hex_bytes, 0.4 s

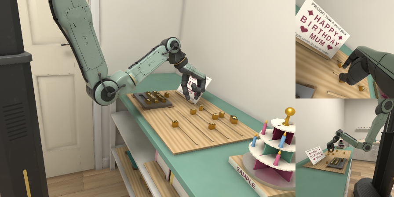R 233 370 967, 6 99 -13, 98 -3 21, 9, tips 20 36 148, 21 76 150, 8 52 90, -13 48 80. Base. Camera 452, 2 38 93, 100 -6 0

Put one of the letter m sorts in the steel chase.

794A0C8D889E7DBC65E8F800800800800800800800800800800800800800800800
